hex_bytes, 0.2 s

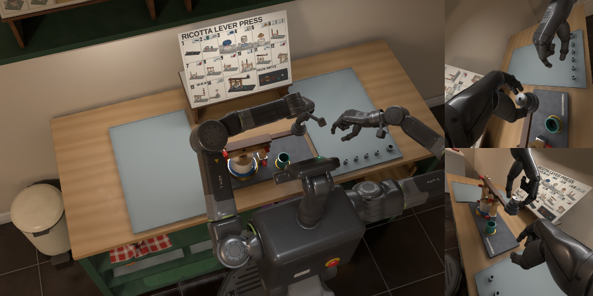R 443 1528 975, -36 93 -12, -82 -25 51, 15, tips 15 26 124, 15 69 125, 7 43 74, -10 41 66, -22 39 60. L 297 1468 992, -5 100 -1, -57 -4 -82, 37, tips 15 -21 124, 24 -73 125, 6 -73 125, -10 -40 65, -21 -39 58. Base. Camera 1708, 1 86 51, 100 -1 0

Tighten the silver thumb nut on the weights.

803804801800800800D758008008008008008008008008008008008008008008008017FF8037FF8173669CA8008008008008008008008008008008008007F97FD80E800800800
